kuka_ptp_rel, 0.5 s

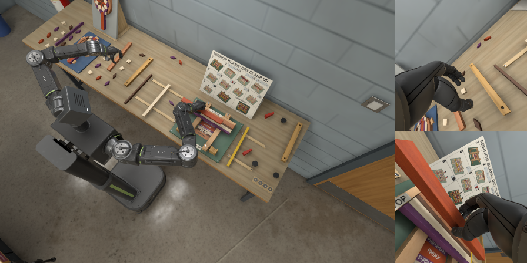R joints 90 65 -102 114 30 -69 62, 566 -328 127, 20 -37 -91, 98 0 22, 23, tips 12 22 104, 19 58 105, 5 58 104, -8 35 47, -18 36 43. L joints 123 68 -115 115 76 -65 51, 523 288 231, 0 0 -100, -100 0 0, 40, tips 13 -13 104, 20 -66 105, 5 -65 105, -9 -34 55, -18 -33 50. Torso joints 734. Base. Camera 0 -693 1355, 32 23 -92, 56 -83 0

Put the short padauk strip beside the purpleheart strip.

R: PTP_REL {A1 -0.95, A2 14.09, A3 -0.17, A4 7.31, A5 -2.41, A6 5.24, A7 -3.69}
R: GRIP(8.7)
L: PTP_REL {A1 -0.16, A2 -0.21, A3 -0.04, A4 -0.39, A5 0.10, A6 0.18, A7 -0.16}
L: GRIP(39.5)
